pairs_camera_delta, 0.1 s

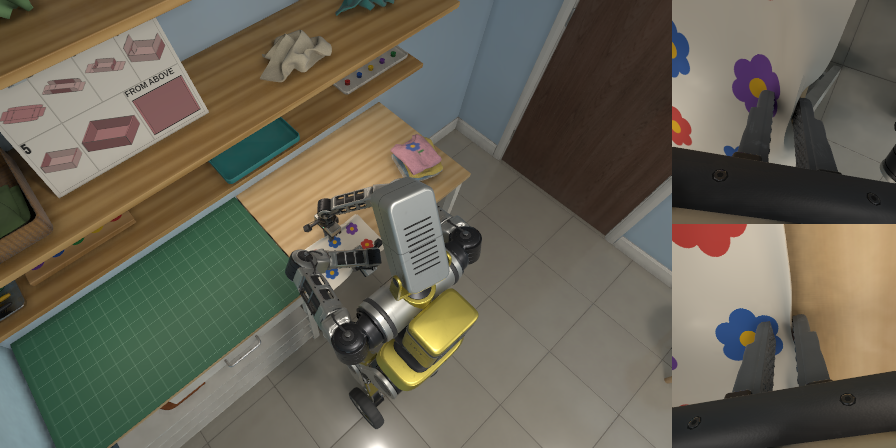R -28 51 1739, 4 52 85, -65 -64 42, 17. L 75 156 1672, -24 19 95, 60 80 -1, 18. Base. Camera 2303, -3 -50 -86

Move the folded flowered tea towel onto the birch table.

R: position x=+0 y=+1 z=+0 rotation rx=+0.0 ry=+0.1 rz=+0.2 | L: position x=+0 y=+0 z=+0 rotation rx=-1.5 ry=+1.4 rz=-0.7 grip=-2 | base forward=+0 left=+0 turn_left=+0.0
